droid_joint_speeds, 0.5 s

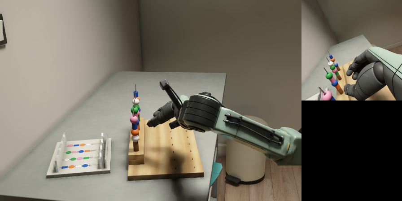R joints -7 -5 125 -68 -102 129, 469 -189 130, 63 -55 -54, -64 -77 3, 22, tips 20 35 148, 31 76 150, 8 77 150, -14 48 79. Torso joints 590. Camera 587 813 567, -10 -93 -35, -99 12 -5

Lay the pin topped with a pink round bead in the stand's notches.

[-0.34, 0.02, -0.34, -0.27, -0.13, 0.60, 0.80, -0.002, -0.010, 0.004, 0.001, 0.007, 0.002, 0.000, 0.005, 0.002, 0.000, -0.002, 0.006, 0.000]
